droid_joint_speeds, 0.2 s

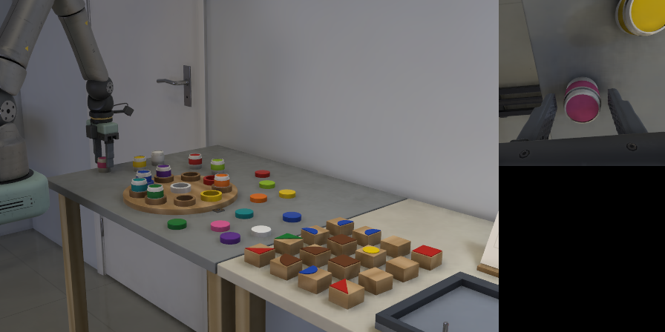R joints -25 31 0 124 0 26 25, 417 178 31, 0 0 -100, 0 -100 0, 58. Torso joints 526. Camera -478 -1511 522, 63 73 -26, 75 -66 0

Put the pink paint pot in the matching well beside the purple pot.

[0.00, 0.00, 0.00, 0.00, 0.00, 0.00, 0.00, 0.71, 0.000]
